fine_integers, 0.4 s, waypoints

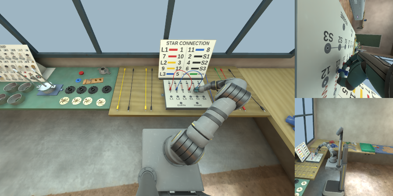R 490 -221 53, 64 26 -72, -38 93 0, 2, tips 14 28 91, 15 47 92, 6 38 52. Base. Head 0 57. Camera 9 158 665, 54 0 -84, 0 -100 0
49026,-22075,5284,-4600,23358,1832,220,1367,2754,9078,1539,4679,9221,553,3789,5224,0,0,0,-17,9995

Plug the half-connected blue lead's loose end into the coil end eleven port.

49145,-22480,4339,-4598,23383,1836,0,1757,4759,7871,2038,2680,7623,553,3786,5298,-4,-1,-1,-35,9992
